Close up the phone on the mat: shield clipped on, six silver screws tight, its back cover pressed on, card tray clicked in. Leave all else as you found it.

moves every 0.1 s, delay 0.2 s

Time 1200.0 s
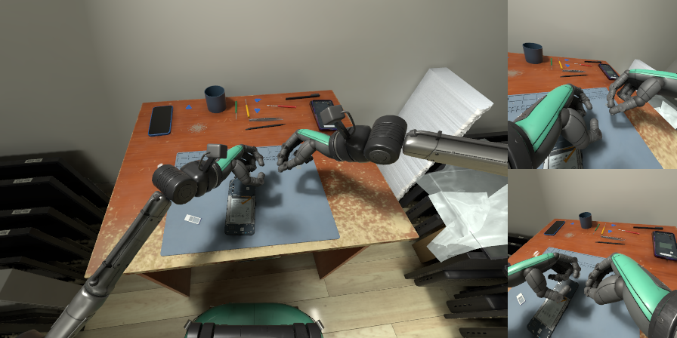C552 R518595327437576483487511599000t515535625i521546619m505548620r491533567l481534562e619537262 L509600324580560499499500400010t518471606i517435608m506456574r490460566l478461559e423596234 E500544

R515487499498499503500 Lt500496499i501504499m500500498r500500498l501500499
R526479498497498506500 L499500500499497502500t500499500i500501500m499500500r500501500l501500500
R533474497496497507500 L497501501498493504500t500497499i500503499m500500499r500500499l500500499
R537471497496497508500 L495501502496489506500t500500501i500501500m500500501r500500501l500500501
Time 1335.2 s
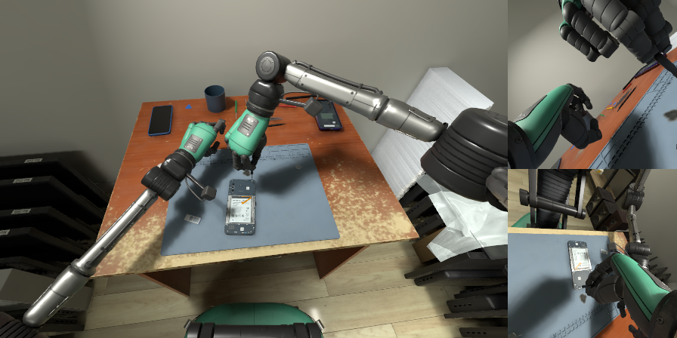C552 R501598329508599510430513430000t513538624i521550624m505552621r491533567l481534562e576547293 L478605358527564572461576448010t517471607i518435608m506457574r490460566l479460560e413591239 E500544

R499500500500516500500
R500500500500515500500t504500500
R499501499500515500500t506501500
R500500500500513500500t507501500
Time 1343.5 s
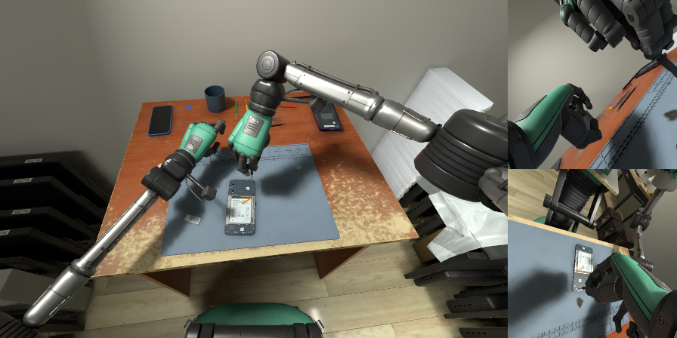C552 R502598329497599510453507412000t513538625i521548622m504553622r491533567l481534562e573548294 L478605358527564572461576448010t517471607i518435608m506457574r490460566l479460560e413591239 E500544

R500500499500514500500
R499500499499515500500e512499497
R499500499499515500500
R499500500500515500500
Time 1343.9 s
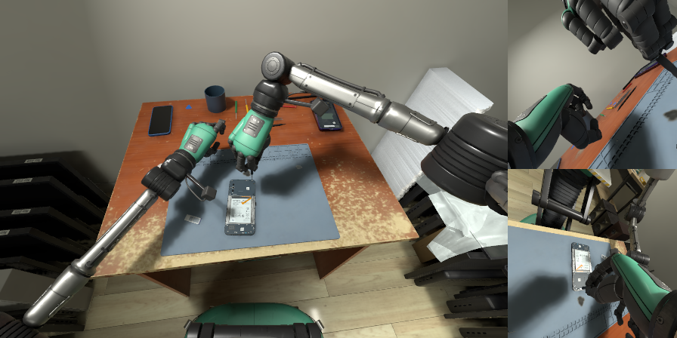C552 R502598329499600510438507422000t513538625i521548622m504553622r491533567l481534562e577548292 L478605358527564572461576448010t517471607i518435608m506457574r490460566l479460560e413591239 E500544

R499500500500516500500
R499500499500516500500
R500500499500515500500
R499500499500512500500
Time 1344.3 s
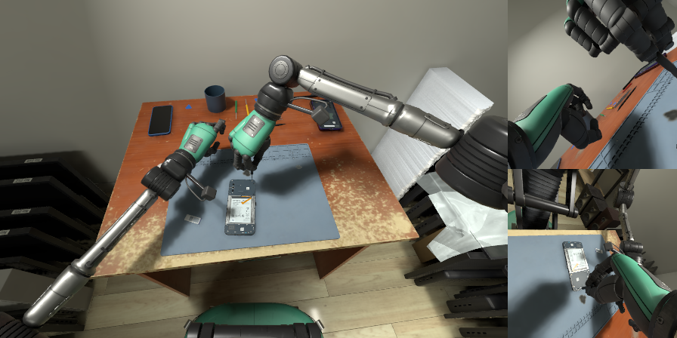C552 R501598328501600509424507435000t513538625i521548622m504553622r491533567l481534562e582549291 L478605358527564572461576448010t517471607i518435608m506457574r490460566l479460560e413591239 E500544

R499500500500510500500
R499500500500506500500
hold
hold
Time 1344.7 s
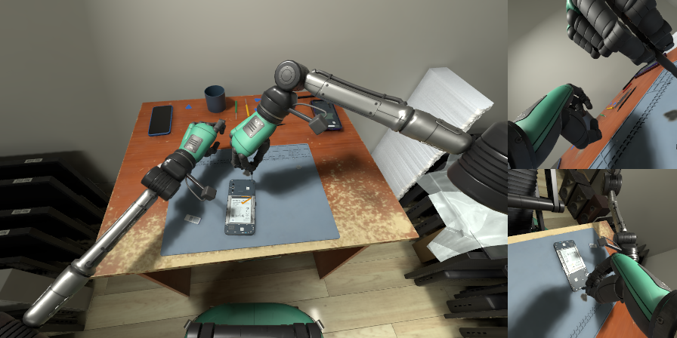C552 R501598328503600509414507449000t513538625i521548622m504553622r491533567l481534562e584549289 L478605358527564572461576448010t517471607i518435608m506457574r490460566l479460560e413591239 E500544

R501500500500504500500
R501500500500508500500
R500500500500513500500
R499500500500516500500
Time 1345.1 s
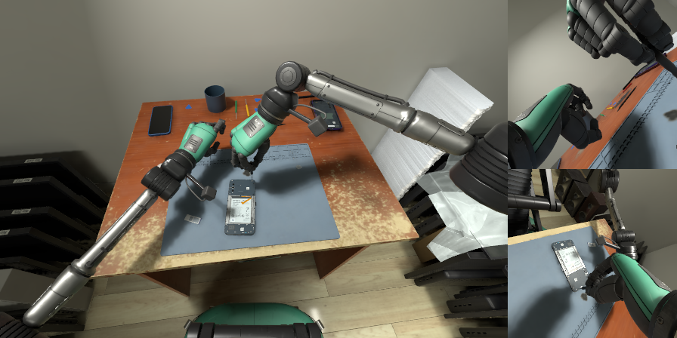C552 R501598328503600509411507454000t513538625i521548622m504553622r491533567l481534562e586549289 L478605358527564572461576448010t517471607i518435608m506457574r490460566l479460560e413591239 E500544

R499500500500517499500
R499500500500517499500
R499500500500517500500e509496497
R499500500500517500500
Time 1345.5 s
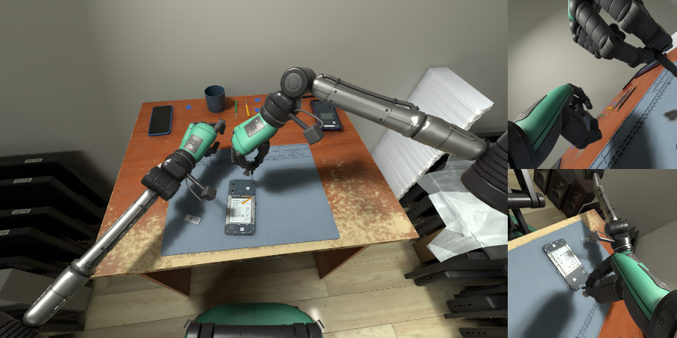C552 R501598328506599508404508472000t513538625i521548622m504553622r491533567l481534562e589549287 L478605358527564572461576448010t517471607i518435608m506457574r490460566l479460560e413591239 E500544

R499500500500517500500
R499500500500517500500
R499500501500517500500
R499500501500517500500
